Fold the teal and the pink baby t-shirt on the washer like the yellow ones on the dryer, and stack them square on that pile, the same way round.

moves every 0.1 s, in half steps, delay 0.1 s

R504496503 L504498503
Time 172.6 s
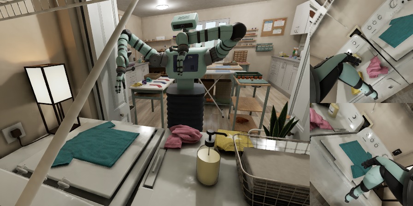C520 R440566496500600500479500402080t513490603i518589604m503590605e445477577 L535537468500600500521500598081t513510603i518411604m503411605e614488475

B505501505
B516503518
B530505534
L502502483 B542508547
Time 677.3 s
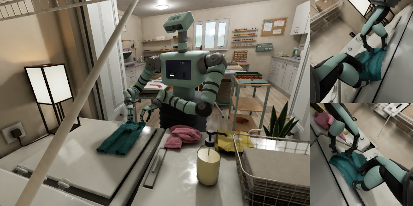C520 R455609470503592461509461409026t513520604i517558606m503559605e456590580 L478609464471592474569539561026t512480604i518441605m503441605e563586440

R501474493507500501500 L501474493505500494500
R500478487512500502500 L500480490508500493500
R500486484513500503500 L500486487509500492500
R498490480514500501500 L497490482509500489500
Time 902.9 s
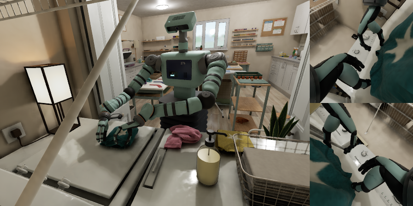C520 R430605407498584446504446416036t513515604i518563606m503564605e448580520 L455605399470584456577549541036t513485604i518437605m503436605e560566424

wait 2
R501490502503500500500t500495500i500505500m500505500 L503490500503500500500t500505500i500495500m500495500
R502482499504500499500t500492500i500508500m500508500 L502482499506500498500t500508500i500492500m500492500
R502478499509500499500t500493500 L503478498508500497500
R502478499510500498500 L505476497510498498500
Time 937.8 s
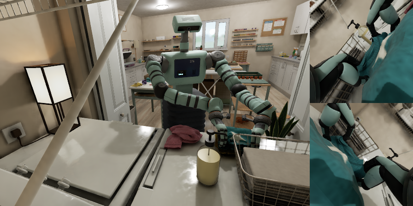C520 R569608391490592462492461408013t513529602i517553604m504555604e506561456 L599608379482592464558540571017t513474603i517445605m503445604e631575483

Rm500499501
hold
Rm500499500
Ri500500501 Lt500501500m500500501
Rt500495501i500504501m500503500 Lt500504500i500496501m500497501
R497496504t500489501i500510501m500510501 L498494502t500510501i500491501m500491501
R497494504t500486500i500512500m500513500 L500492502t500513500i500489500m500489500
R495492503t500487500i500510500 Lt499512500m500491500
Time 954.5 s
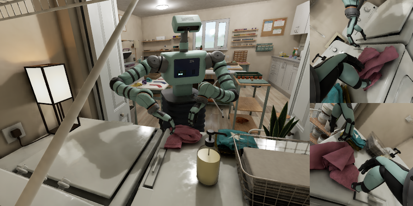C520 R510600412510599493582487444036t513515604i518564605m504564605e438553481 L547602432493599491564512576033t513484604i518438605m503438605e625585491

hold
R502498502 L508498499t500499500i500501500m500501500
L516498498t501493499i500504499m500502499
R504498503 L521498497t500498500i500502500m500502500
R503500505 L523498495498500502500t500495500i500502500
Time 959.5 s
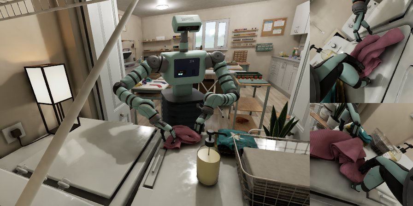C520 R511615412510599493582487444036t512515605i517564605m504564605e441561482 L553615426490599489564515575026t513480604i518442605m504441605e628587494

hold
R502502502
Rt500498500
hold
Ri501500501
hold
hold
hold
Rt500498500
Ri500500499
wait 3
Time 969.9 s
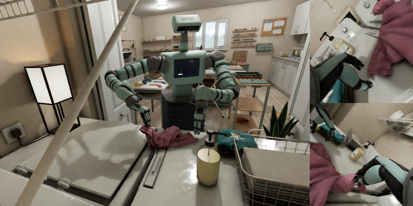C520 R487586405521595477565469430000t513531606i518541605m506542606e427545494 L549606420496600496526505596046t512490605i518432605m503431605e619578483

R506504503 L487494494506474499500e457490488
R505504505 L487496494506476499500
R505502505 L487496494506478499500
R505502505 L489496494506480497500
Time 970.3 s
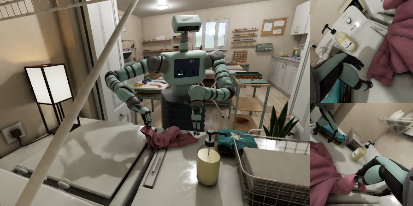C520 R488588405521595477565469430000t513531606i518541605m506542606e428545494 L546606419498600501506499600046t512490605i518432605m504431605e611576481

R505502505 L490496497505482497500
R505502505 L492496497502486498500e475484492
R504502503 L492496499502488500500e483482492
hold
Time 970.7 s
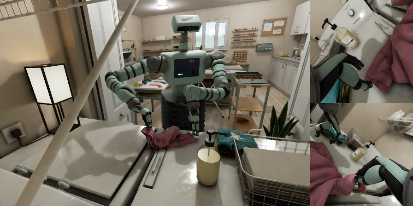C520 R488589405521595477565469430000t513531606i518541605m506542606e428546494 L543605417500600505493495600046t512490605i518432605m504431605e604573480

L500496502500498500500
hold
hold
hold
L494498499t500498500i500501500m500501500
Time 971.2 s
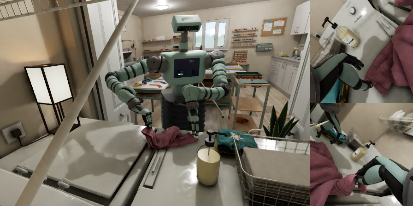C520 R489590405521595477565469430000t513531606i518541605m506542606e428546494 L542605417500600505489495599046t512490605i518432605m504431605e602572479

L489498494t501490499i500506500m500503500e488480488
L483498492500498500500t500497500i500502500m500501500e486472484
L481500489t501489498i499508499m500505499e480472485
L479502489t500503500i500499500m500501500e475474488
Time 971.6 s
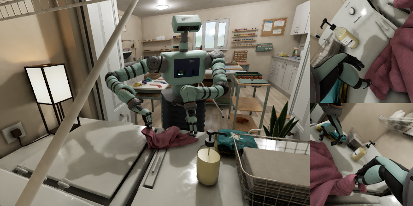C520 R489590405521595477565469430000t513531606i518541605m506542606e428546494 L539606415500600506489494599037t513484604i518435605m504433605e600568477

L477502491500498502500e473472490
R503496505 L481504491e475476492
L487504492498498500500e477478495
L489506494e480482495
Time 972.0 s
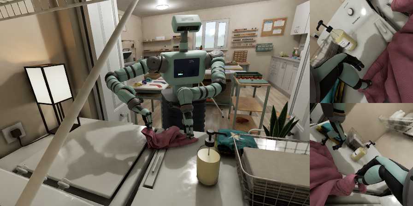C520 R489590405521595477565469430000t513531606i518541605m506542606e428546494 L534607412499600506487494599039t513486604i518435605m504435605e595563475

L493510495e482484497
L496516497e486488498
L498518498e488490500
L500518500e488494500
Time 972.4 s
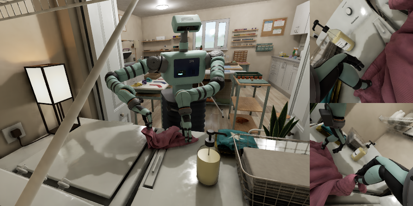C520 R489590405521595477565469430000t513531606i518541605m506542606e428546494 L533611411500600505487495599040t513487604i518434605m504435605e592560475

L500514500e490494501
L502506502
hold
hold
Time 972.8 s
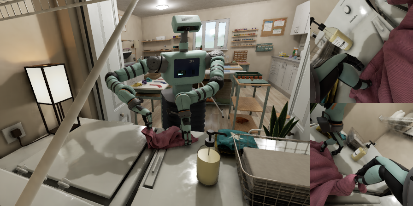C520 R489590405521595477565469430000t513531606i518541605m506542606e428546494 L532614410500600505487495599040t513487604i518434605m504435605e591559474

L502498502
L502500502
L501502504
L501504504
R502496502 L504504503
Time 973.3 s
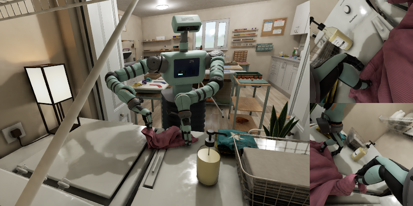C520 R489590405521595477565469430000t513531606i518541605m506542606e428546494 L532615410500600505487495599040t513487604i518434605m504435605e591559475

L504504503
hold
hold
hold
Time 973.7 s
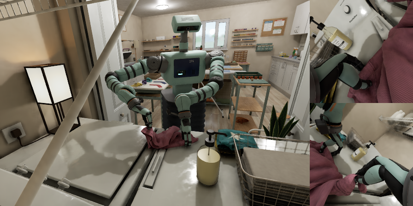C520 R489590406521595477565469430000t513531606i518541605m506542606e428546494 L532615410499600505487495599040t513487604i518435605m504434605e590559475

Lm500499500
L503504505i499499500
hold
hold
L504504503
Li500499501m500500501
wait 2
Lt500495500i500505500m500505500
L504504503504498501500
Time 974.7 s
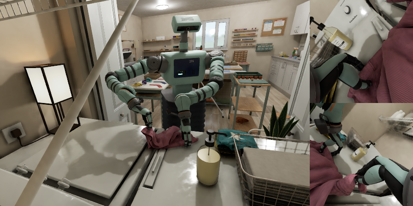C520 R489590406521595477565469430000t513531606i518541605m506542606e428546493 L532615410499600504487496599040t513487604i518435606m504434605e590560475

L503504505t500495500i500506500m500505500
Lt500496500m500505500
Lt500496500i500506500m500505500
Lt500496500i500507500m500505500
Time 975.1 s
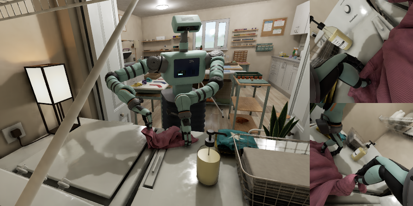C520 R489590405521595477565469430000t513531606i518541605m506542606e428546493 L532615410499600505486495599031t513482605i518436606m504440605e590559475

Lt500496500m500505500
L501504506504500501500t500496500i500508499m500505500
Lt500496500i500509499m500505500
L503504506t500496500m500505500
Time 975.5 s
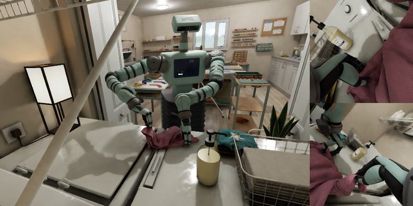C520 R489590405521595477565469430000t513531606i518541605m506542606e428546493 L532615410499600505486495599022t513477605i518439606m504446605e590559475

Lt500496500i500506500m500505500
L503502506t499495500i500505500m500506500
L501502506504500501500t499495500i500506500m500506500
Lt500495500i500506500m500506500
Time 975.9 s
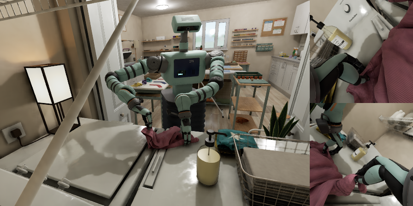C520 R489590405521595477565469430000t513531606i518541605m506542606e428546493 L532615411499600506486494599011t513473605i518446606m504452606e591560475

L501504506t500494500i500506500m500506500
Lt500494499i500506499m500506499
L503502506t500493499i499507499m500505499
Lt500498499i499506499m500502499
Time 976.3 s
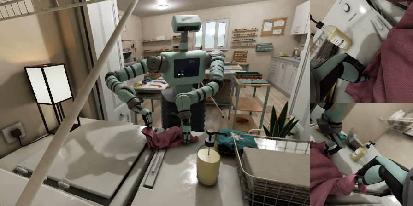C520 R489590405521595477565469430000t513531606i518541605m506542606e428546494 L532615411499600507486493599002t513470605i518453606m503458606e590559475

L503502505502500500500i500506499
Lt500497499i500507499
L501502504
Lt500492498i499504499m500503499
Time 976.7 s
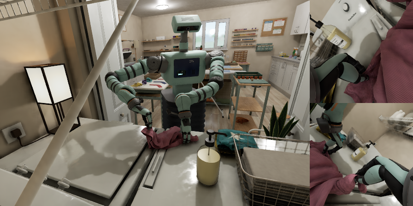C520 R489590405521595477565469430000t513531606i518541605m506542606e428546493 L532615411499600508486492599001t513471605i518456606m503458606e590559475

Lt502482494i498509496m501507497
Lt503473489i498515493m501510495
Lt503471487i498517491m501510494
L504502503
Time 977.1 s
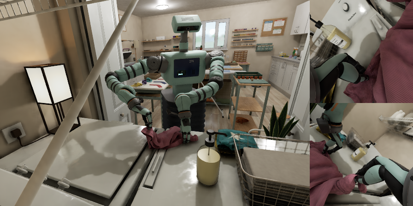C520 R489590405521595477565469430000t513531606i518541605m506542606e428546494 L532615411499600508486492599000t512471605i517457606m504459606e590559475

hold
Li497517492
R502496502
R502488500498502498500 L504498503498502500500m502509495
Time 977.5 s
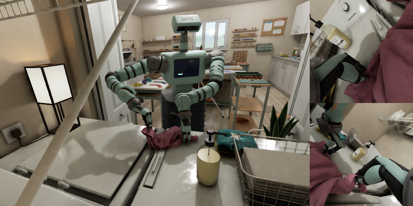C520 R489590405521595477565469430000t513531606i518541605m506542606e428546493 L532615411498600508486492599000t513471605i519457606m502460606e590559475

R504478501496504497500 L503494505496502499500e505494495
R504472501496504497500 L503490505496502499500e507490493
R504468501495504495500 L503486505496502499500e509490493
R504464501495504495500 L503484506496504499500e511490491
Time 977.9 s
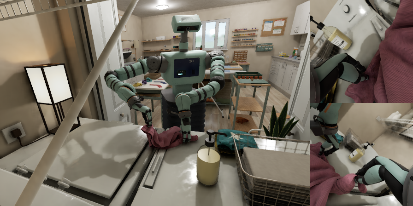C520 R489585405522594474562466430000t513531606i518541605m506542606e427544494 L532614411499600506488494599000t513471605i519457606m502460605e592559474

R506460501495504495500 L505482507494504499500e513490492
R506458499493504495500 L505480507494504499500e513488492
R506458499493504495500 L505480507494504499500e513486492
R506456499493506493500 L505480507494504499500
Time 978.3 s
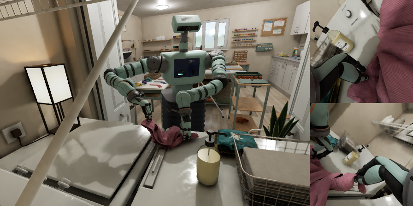C520 R489577404525592469559461429000t513531606i518541605m506542606e426541495 L533611412500600502491498600000t513471605i519457606m502460605e596557472

R506452497493506493500 L505478507494504499500
R508450497493506495500 L505476507494504499500
R508448497491506493500 L505476507494504499500
R508446497489506492500 L507474507494506501500
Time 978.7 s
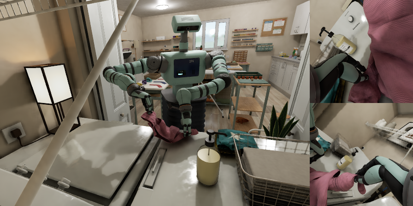C520 R491567403527589463553454429000t513531606i518541605m506542606e426538496 L534607413501600497494503600000t513470605i519457606m502460605e599555471

R508448499491506495500 L507474507494506501500
R510446497491508495500 L507474507494504499500
R511446495489508492500 L507472507494504499500
R513446496489506492500 L507472507494504499500
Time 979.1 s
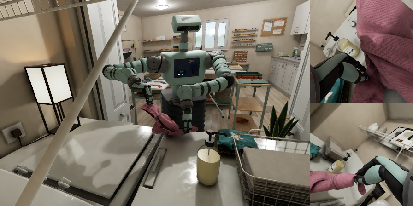C520 R492556401530584455547446430000t513531606i518541605m506542606e425535496 L535602414500600492498508600000t513470605i519457606m502460605e603554470

R512446498489506494500 L507472509496504501500
R512446498489508494500 L507472507496504501500
R513448496489508494500 L509472507494504499500
R513448496489508494500 L509472507494504499500e513486494
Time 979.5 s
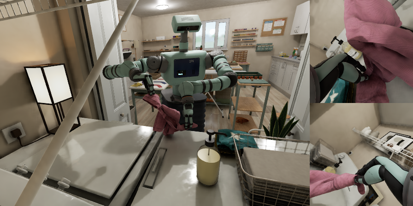C520 R495545399531579447541439432000t513531606i518541605m506542606e426536495 L536596415500599488501512599000t513470605i519457606m502460605e607553469

R513450496489506494500 L509472507496504501500
R513452496491506495500 L507474507496504501500
R515454496491506495500 L509474507496502499500
R514456498491506495500 L509476507496502499500
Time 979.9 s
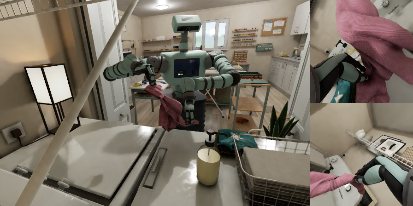C520 R497534398531573440535432435000t513531606i518541605m506542606e427538492 L537591415499599485504515599000t513470605i519457606m502460605e611550468

R512458498491506495500 L507478507496504499500
R510462497490506497500 L507478507496504499500
R512464498492504497500 L507478505496502499500
R512466498494504497500 L507480505496502499500
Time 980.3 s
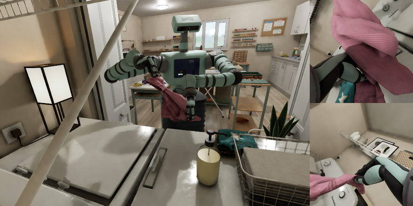C520 R499526396531568434530427438000t513531606i518541605m506542606e430540488 L539586416499598482506518598000t513470605i519457606m502460605e613549467

R510468497494504497500 L507482505
R508472499494504497500 L507484505498502502500
R508476501494504497500 L505486507498502502500e506506503
R506484501 L503492506
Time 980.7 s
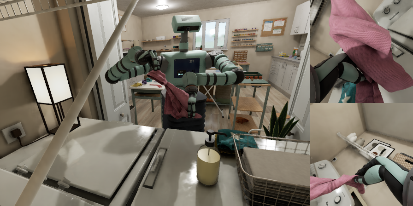C520 R501521395530565430526424440000t513531606i518541605m506542606e432541485 L540583417498598480507520598000t513470605i519457606m502460605e615548467

hold
hold
hold
L504498503
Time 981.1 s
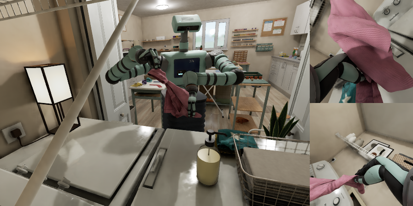C520 R501520395530564430525423441000t513531606i518541605m506542606e433541484 L540582417498598479507521598000t513470605i519457606m502460605e615549467

hold
hold
hold
R501496504
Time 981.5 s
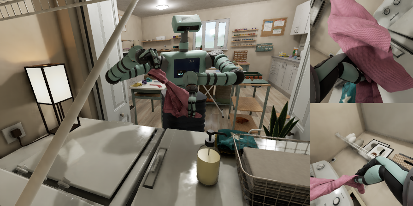C520 R501520395530564430525423441000t513531606i518541605m506542606e433541484 L540582417498598479507521598000t513470605i519457606m502460605e616549467

hold
hold
hold
hold
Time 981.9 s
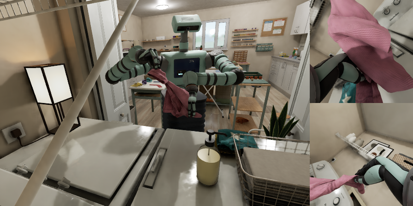C520 R501520395530564430525423441000t513531606i518541605m506542606e432541484 L540582417498598479507521598000t513470605i519457606m502460605e616549467

hold
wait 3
L505486505498502500500
L509474507496502499500
L513466508496502499500
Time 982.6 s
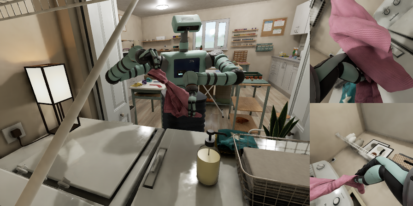C520 R501520395530564430525423441000t513531606i518541605m506542606e432541484 L540581417498598479508521597000t513470605i519457606m502460605e616548467

L517460508496502499500
L517454510494502501500
L518450513492502501500
L520448513492502501500
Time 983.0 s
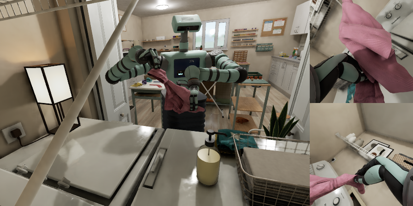C520 R501520395530564430525423441000t513531606i518541605m506542606e432541484 L543573418498597475509525596000t513470605i519457606m502460605e620546467

L520444513494502501500
L522440513494502499500
L526438514492502499500e525468497
L526436514492504501500
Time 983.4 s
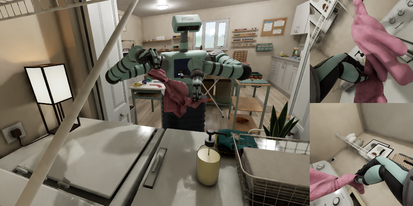C520 R501520395530564430525423441000t513531606i518541605m506542606e432541484 L547562421497595470511530595000t513470605i519457606m502460605e624541466

L526436516492504501500
L528434516492504501500
L530436516494504501500
L530438516494504501500
